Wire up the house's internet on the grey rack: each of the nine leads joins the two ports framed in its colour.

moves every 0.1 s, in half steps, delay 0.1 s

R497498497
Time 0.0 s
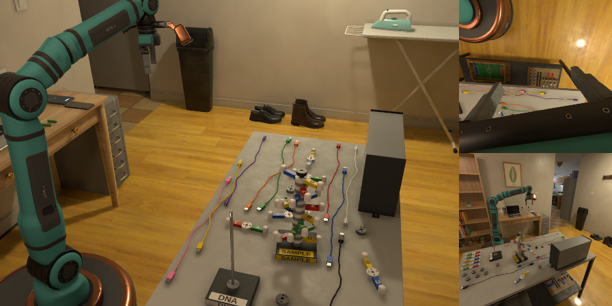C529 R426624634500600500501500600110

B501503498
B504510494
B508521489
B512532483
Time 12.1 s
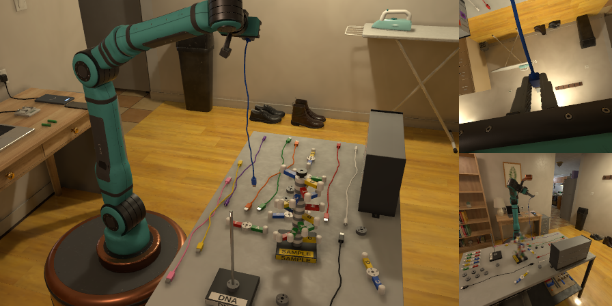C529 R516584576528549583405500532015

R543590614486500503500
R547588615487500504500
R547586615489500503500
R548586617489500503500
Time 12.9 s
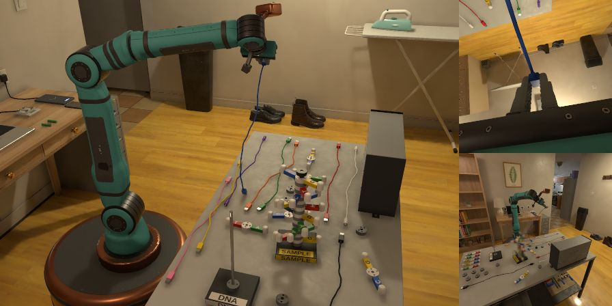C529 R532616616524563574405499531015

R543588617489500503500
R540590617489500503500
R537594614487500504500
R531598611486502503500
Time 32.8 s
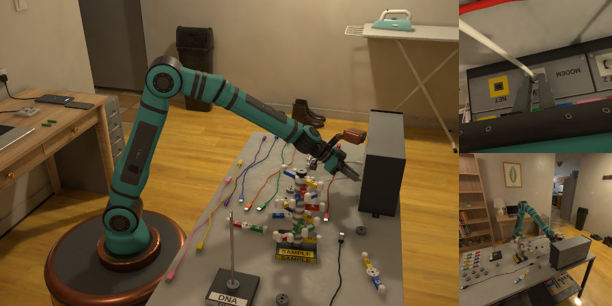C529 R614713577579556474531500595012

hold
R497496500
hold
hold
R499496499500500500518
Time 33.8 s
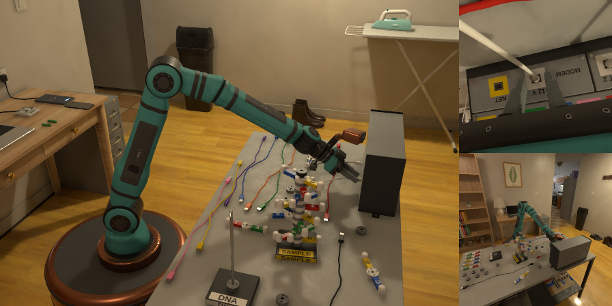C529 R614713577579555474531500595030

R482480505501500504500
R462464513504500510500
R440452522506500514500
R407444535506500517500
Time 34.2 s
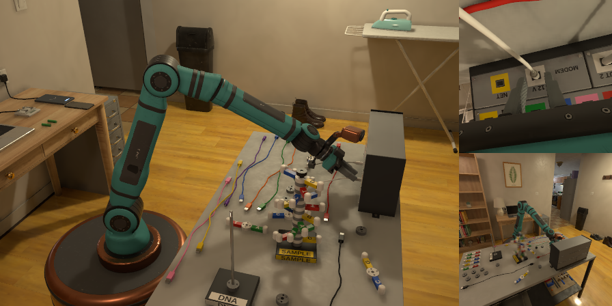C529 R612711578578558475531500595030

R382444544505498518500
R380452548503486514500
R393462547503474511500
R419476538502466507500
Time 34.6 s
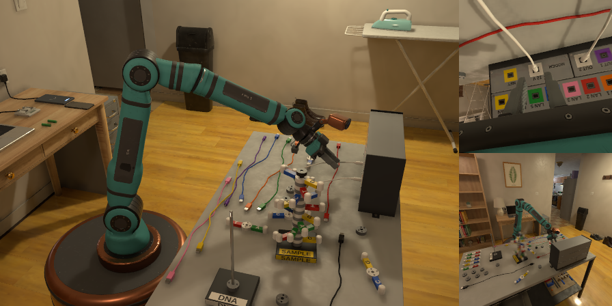C529 R594701585572566478529500596030

R435484529501464504500
R448488525501466501500
R454490522501466501500
R455490523501468501500
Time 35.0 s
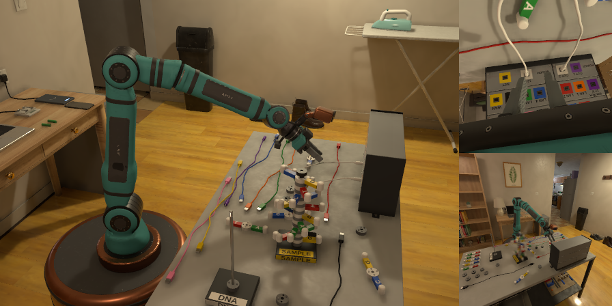C529 R581698591573568494509500600030

R455492523500466503500
R451492525501466501500
R448492528500462500500
R440492531500458500500
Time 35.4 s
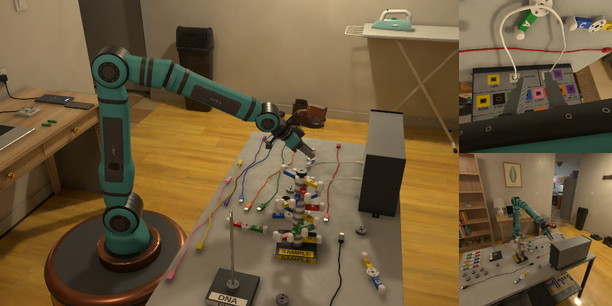C529 R573697595572569508489500599030

R433492535500452500500
R420494539501446501500
R410496544503438500500
R405498547501434499500
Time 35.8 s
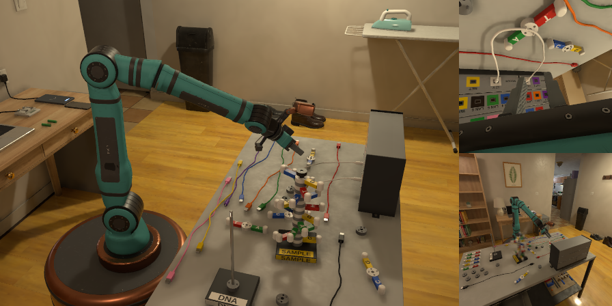C529 R562696601567569527462500592030

R400502548501432499500
R399506547501432499500
R397510545503432500500
R399514544504432499500
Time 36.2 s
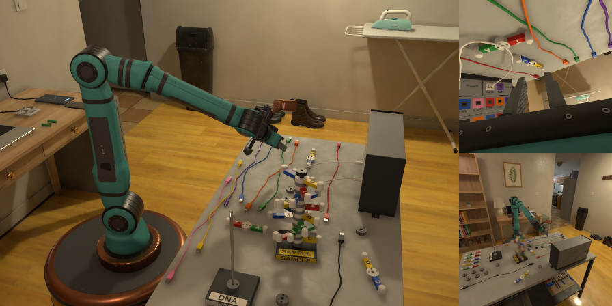C529 R545697610552568552429501570030

R397520543506432500500
R399524541507432498500
R399530541508432500500
R400540540514434500500
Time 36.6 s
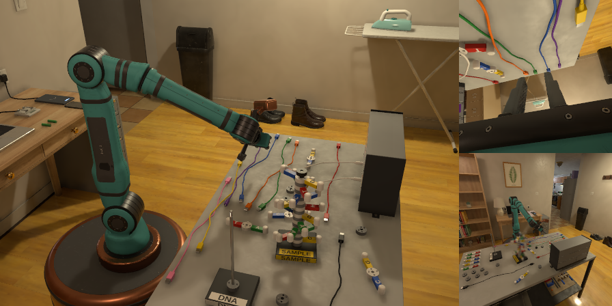C529 R528700617528566570407501537030

R403548537516440501500
R421554529518458501500
R444552521516476501500
R469538512
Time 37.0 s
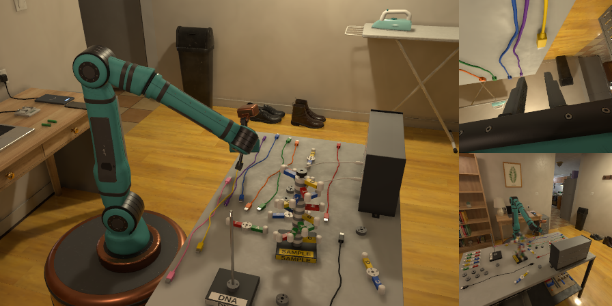C529 R512708624502559581400501502030

hold
hold
hold
hold
hold
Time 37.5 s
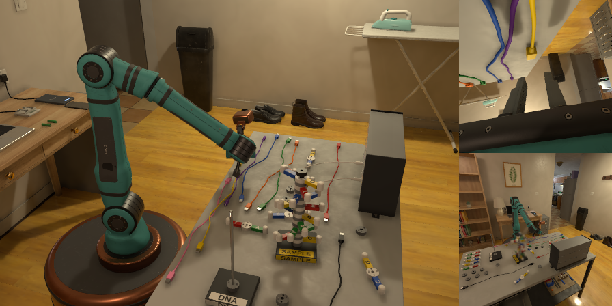C529 R508713626499555583400500498030

hold
R497500500
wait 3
R499516501
R499532504501498501500
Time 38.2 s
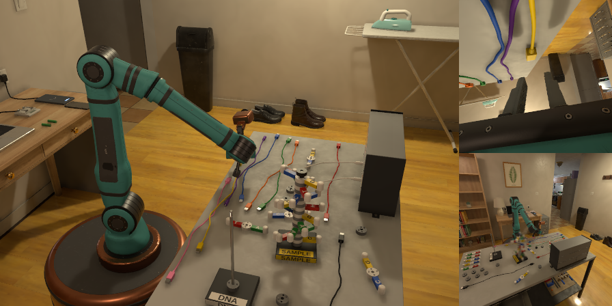C529 R508713626498555583400500498030

R497544506
R497542506
R496534504500498500500
R497524503
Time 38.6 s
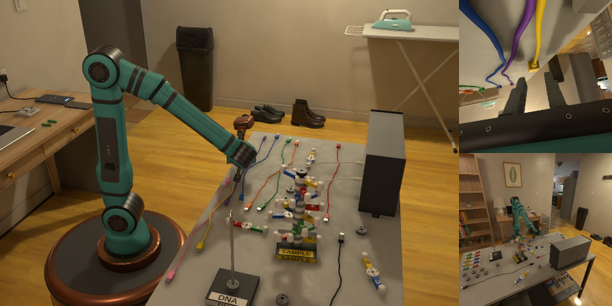C529 R508719626497555584400499497030

R497512500
R499504499
hold
R499498499500500500471
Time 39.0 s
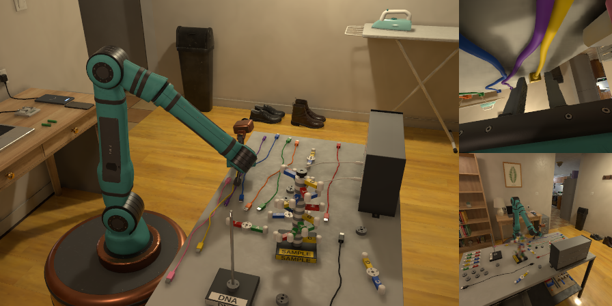C529 R508723627497555584400500496030

hold
hold
hold
hold
hold
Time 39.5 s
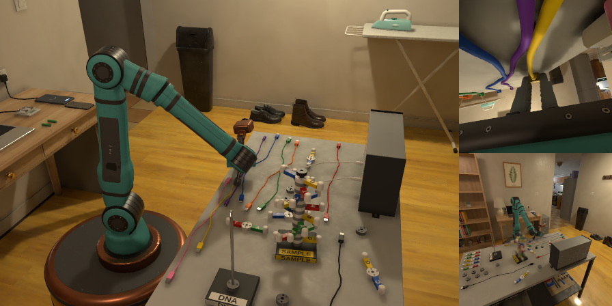C529 R508723627497555584400499496015

R497470500499504499500
R496440496496512499500
R493402490489528500500
R491382480482544502500
R491364469477558503500
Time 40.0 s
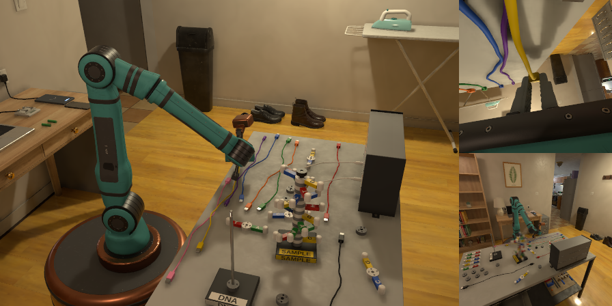C529 R507715626502557582400499503015

R492354459477562503500
R502346452480562503500
R516344449485558504500
R537346447489552503500
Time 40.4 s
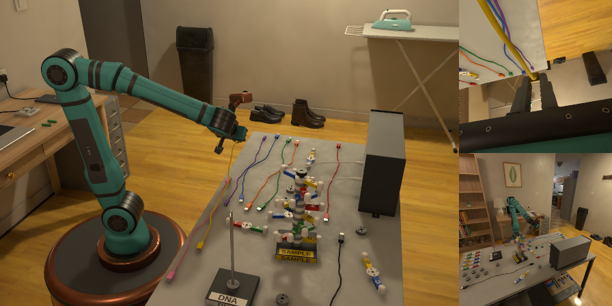C529 R506690620527568569407499538015

R556352448493546502500
R574358449496540501500
R586364452497536500500
R597370452499534501500
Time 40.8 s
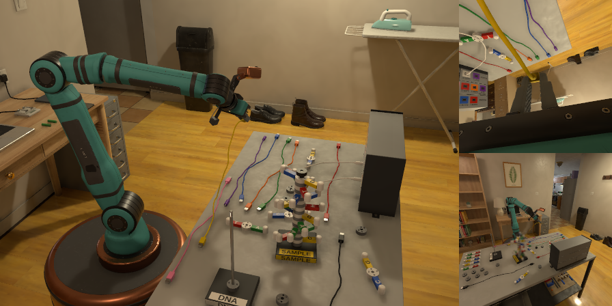C529 R515664610544572554422499563015

R604378453500532500500
R612384453500530500500
R618390453499530499500
R625398451497530500500
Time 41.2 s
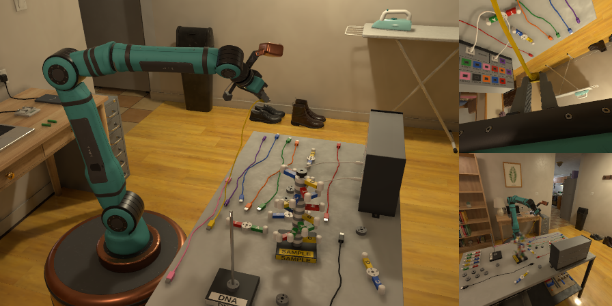C529 R533642602552573544437499577015

R629406450497532500500
R635426447499538499500
R635448441499544499500
R611494443500552497500
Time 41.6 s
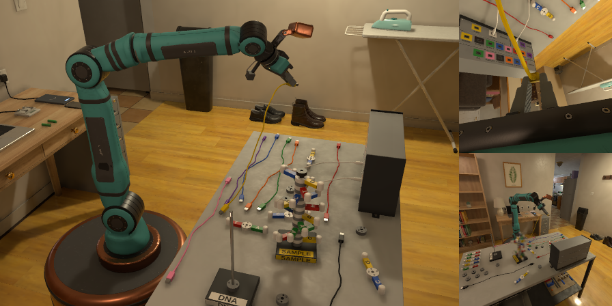C529 R556625593559574532453499588015

R576540448499558496500
R531586460500564489500
R497612466498566484500
R478622473498562482500
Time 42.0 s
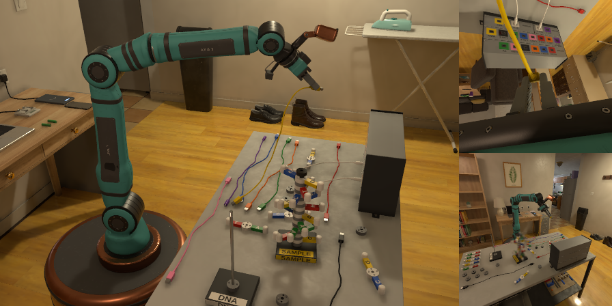C529 R572629583568572511485499599015

R471620478497556483500
R470616482496548485500
R471608483496542485500
R473602485496538485500
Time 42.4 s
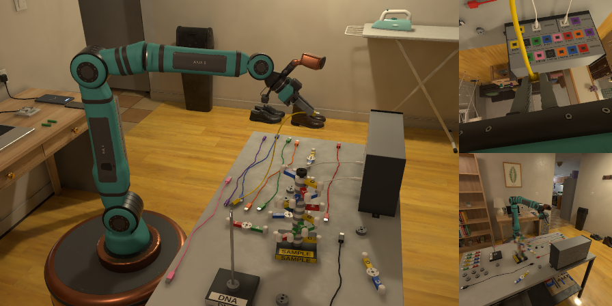C529 R568650579575564484521500598015

R477602483496536487500
R484612482494534489500
R494622477494530489500
R524630473494522492500
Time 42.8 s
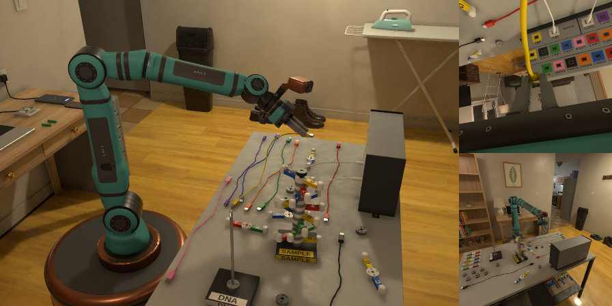C529 R564669576574557466542500591015

R552632467
R589620463499500499500
R611604460500492500500
R628586463501482501500
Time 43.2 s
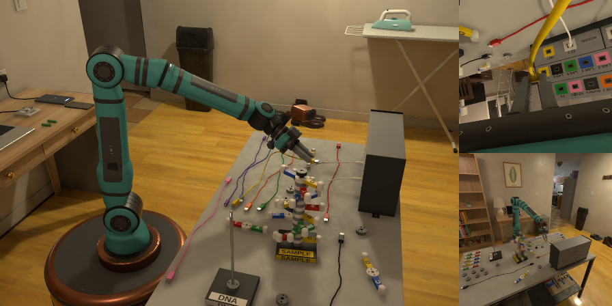C529 R572692571573554458550500587015

R632578464501476501500
R616572470501472501500
R592566477503472500500
R559542485503480500500
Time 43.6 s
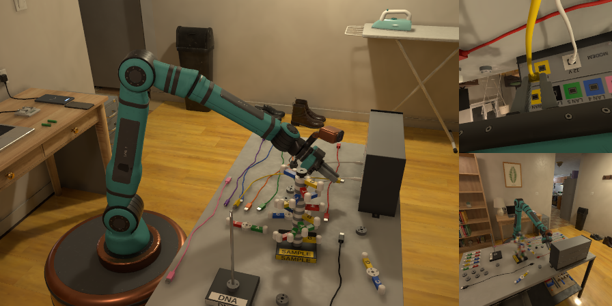C529 R595708564577555467539501592015

R538518490
R518498493
hold
hold
